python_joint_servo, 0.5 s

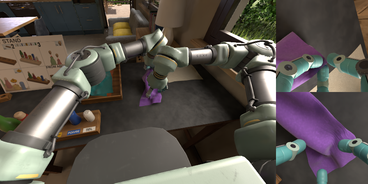R joints 98 42 -94 127 -134 103 40, 462 -162 71, 30 1 -95, -93 -24 -29, 56, tips 0 -36 147, 31 18 147, -31 18 147. L joints 94 -15 -89 56 -141 90 49, 632 -187 106, 52 -12 -85, 85 6 52, 7, tips 0 17 147, 8 -3 146, -8 -3 146. Torso joints 245. Base. Head -10 48. Camera 104 -16 478, 65 -11 -75, -17 -98 0
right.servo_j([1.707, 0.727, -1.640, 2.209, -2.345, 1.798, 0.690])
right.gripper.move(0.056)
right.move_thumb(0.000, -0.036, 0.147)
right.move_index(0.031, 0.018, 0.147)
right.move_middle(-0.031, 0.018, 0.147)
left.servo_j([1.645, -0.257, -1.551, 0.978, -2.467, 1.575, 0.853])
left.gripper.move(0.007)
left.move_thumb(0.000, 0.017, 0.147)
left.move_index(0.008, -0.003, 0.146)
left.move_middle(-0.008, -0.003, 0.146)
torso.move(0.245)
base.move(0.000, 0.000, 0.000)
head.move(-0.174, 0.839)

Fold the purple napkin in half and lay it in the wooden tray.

right.servo_j([1.657, 0.653, -1.616, 2.183, -2.322, 1.780, 0.728])
right.move_middle(-0.031, 0.017, 0.147)
left.gripper.move(0.000)
left.move_thumb(0.000, 0.017, 0.146)
left.move_index(0.004, -0.002, 0.145)
left.move_middle(-0.004, -0.002, 0.144)
head.move(-0.176, 0.839)
